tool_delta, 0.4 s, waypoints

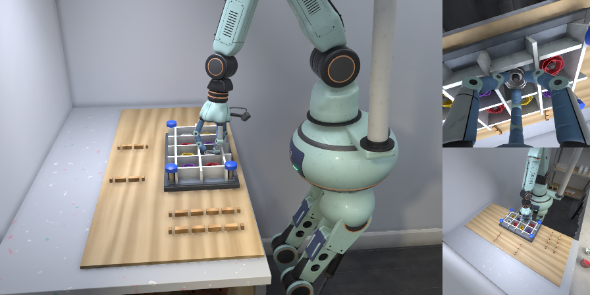R -29 618 1218, -12 98 -15, -62 -19 -76, 28, tips 0 -20 146, 19 11 146, -20 12 146. Base. Camera 685, 0 45 89, 100 0 0

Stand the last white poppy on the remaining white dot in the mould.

R500500500500500500501t500497500i501501499m499500500 B500500500
